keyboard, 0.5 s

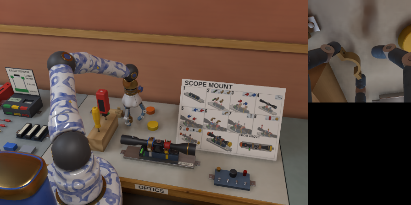R -125 874 1122, -1 100 -1, 57 0 -82, 57, tips 0 -40 146, 25 14 144, -34 22 146. Base. Camera 915, -2 57 82, 100 3 0

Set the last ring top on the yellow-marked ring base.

> d1 r1 x15
